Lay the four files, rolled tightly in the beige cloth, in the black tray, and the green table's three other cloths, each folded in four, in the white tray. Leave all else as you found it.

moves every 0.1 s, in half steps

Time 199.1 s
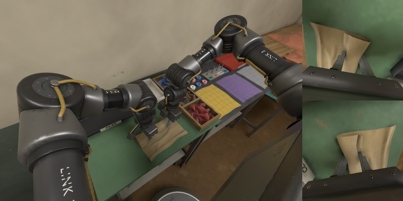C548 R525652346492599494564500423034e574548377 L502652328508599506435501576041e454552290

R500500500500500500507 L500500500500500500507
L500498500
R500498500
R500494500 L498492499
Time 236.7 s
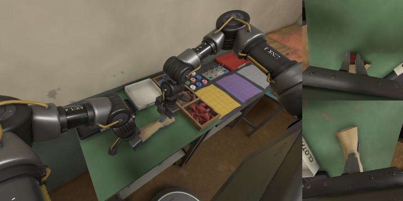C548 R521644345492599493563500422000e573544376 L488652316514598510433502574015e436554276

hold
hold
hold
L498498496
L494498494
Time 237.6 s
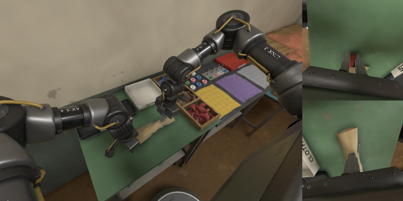C548 R521644345492599493563500422000e573544376 L485652313513599509433501574015e435552274

R500500500 L483500482499500502500
L483500482499500502500
L482498484498500503500
L482498484
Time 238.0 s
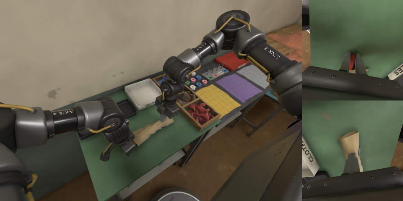C548 R521644345492599493563500422000e573544376 L481652310511599508433501574015e432552272

L483498482498500503500
L481500481
L480500483498500503500
L480500480496500502500
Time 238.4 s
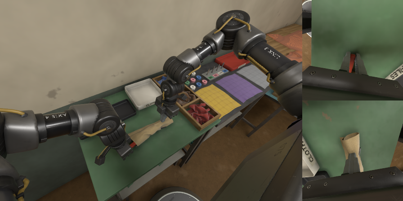C548 R521644345492599493563500422000e573544376 L477652306509599507433501574015e430551269

L480498480496500502500
L480498480498500503500
L480500480498500503500
L478500479498500503500
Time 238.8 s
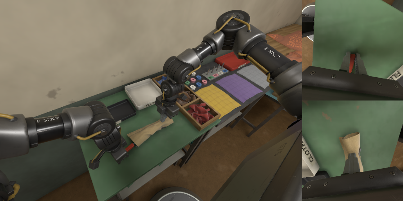C548 R521644345492599493563500422000e573544376 L473652302506600505432501574015e428550266

L476498478498502503500e495486490
L476498478497502505500e493486488
L473498476e489492481
L472500473496500502500
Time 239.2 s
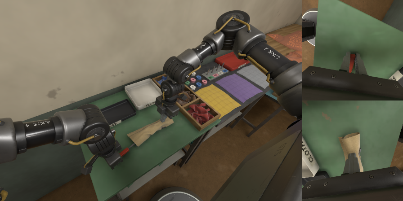C548 R521644345492599493563500422000e573544376 L467652297504600503433500574015e426549263

L471498472495500504500
L471500472497502505500
L473498476498502503500
L476498478498502503500
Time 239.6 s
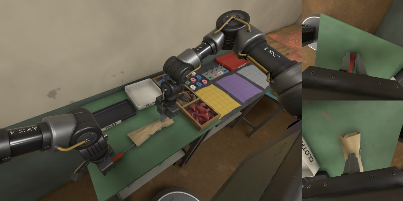C548 R521644345492599493563500422000e573544376 L461651291501600501434500575015e423548258

L485498483
L490500489499500502500
hold
L498500499
hold
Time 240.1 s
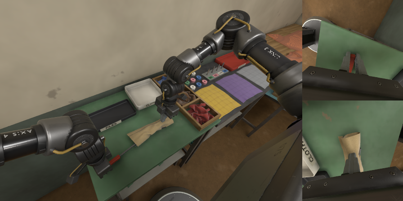C548 R521644345492599493563500422000e573544376 L459652289500600500434500575015e422547256

hold
R502494501 L491498492
R504490500 L482496484
R508486503502500501500 L475496477500502500500
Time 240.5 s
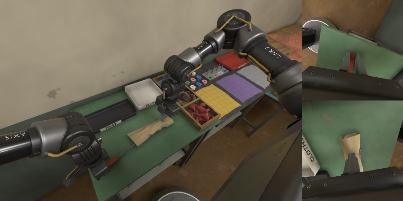C548 R521643345492599493563500422000e574543376 L457651287500600500434500575015e420547254

R511486502 L476498475
R514490504 L488498478500504500500
R519496503501500498500 L502498482500504500500
R524500503502500497500 L517498477500504500500
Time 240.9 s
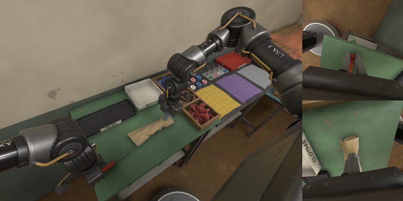C548 R525641346492600494563501422000e576541376 L455651283500600500436500577015e418547249

R529502502 L524500470500504500500e502496501
R532502499502500497500 L527500465500506500500
R532502499502500497500 L529500466
R525504497 L523500472500504500500
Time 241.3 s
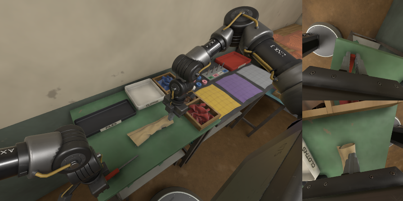C548 R531641346494600496563500422000e579541377 L460651276500600500439500579015e418547249

R518508497 L515502481
R514512497 L509506489
R509514496 L506508494498500499510
R504510498
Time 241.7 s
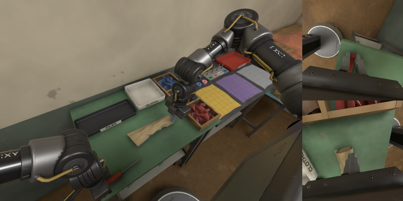C548 R534644345494600496563500422000e581543378 L462652274500600499439500580015e418548250

L500500500500500500513
hold
L501498498
L502490501
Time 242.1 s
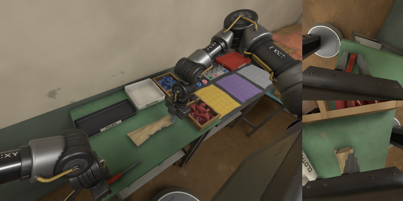C548 R534644345494600496563500422000e581543378 L462652273500600500439500580028e418548250

L502480504
L505470508
L506464509
L509466513
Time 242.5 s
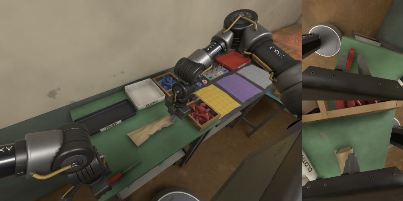C548 R534644345494600496563500422000e581543378 L463645275500600500439500580028e419543250

L511474516
L518484531
L527492551500498500503
L539496572e541492566
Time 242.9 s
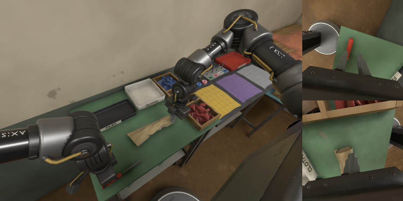C548 R534644345494600496563500422000e581543378 L468642283500600500439500579031e423540256

Re495492497 L548496588500496500500e552492578
L552496593e556494576
L548498588501496498500e557498567
L537498569e544504550
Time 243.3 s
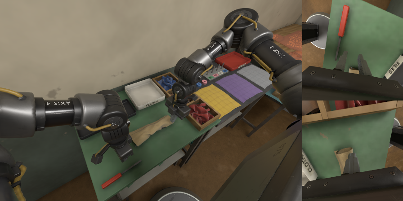C548 R534644346494600496563500422000e580542378 L478642302500600500437501577031e435539272

L525496549
L513500525
hold
hold
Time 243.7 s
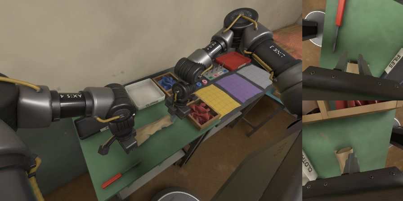C548 R534644346494600496563500422000e580542378 L481642307500600500437500577031e439540276

hold
R497502493500496500500 L503500507500498500500
R491506487503492499500 L505500515500496500500
R487510482503490499500 L507500523501494503500
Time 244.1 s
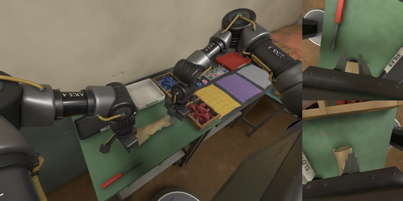C548 R533645344494600496565501424000e578543377 L481642308501600500436500577031e439540277

R487510480500488500500 L507500526501494503500
R491512485500490500500 L508500524500494500500
R495512492 L506500520500494500500
R498514496 L502500515500494500500
